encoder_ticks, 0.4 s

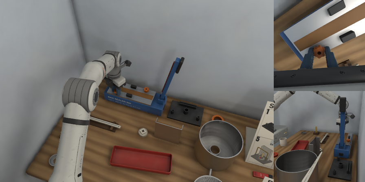R joints -6 49 72 0 59 34, 720 73 91, 0 0 -100, -47 -88 0, 27. Torso joints 452. Camera -16 -270 1062, 61 19 -77, 29 -96 -1
1975,2609,2867,2045,2714,2440,27,452

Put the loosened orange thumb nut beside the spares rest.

1973,2614,2856,2040,2718,1880,0,452
